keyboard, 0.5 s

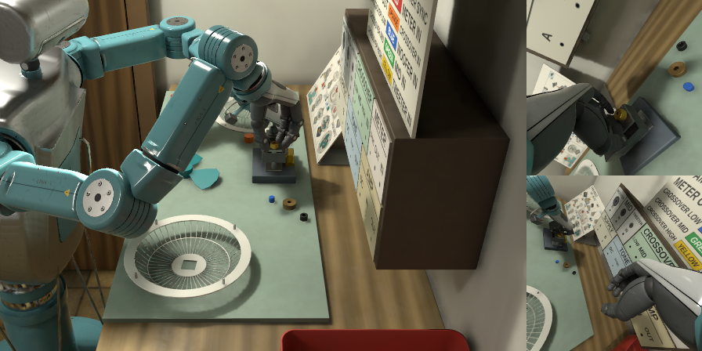R 24 534 932, 0 100 0, 78 0 62, 24, tips 15 28 124, 24 66 125, 6 66 126. L 36 770 1333, -1 97 24, -100 0 -1, 12, tips 17 -29 105, 17 -69 108, 6 -44 74. Base. Camera 1671, 0 54 84, 100 -1 0

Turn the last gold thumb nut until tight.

L> a8 s3 x1 thumb 0 1 1 index 0 3 -1
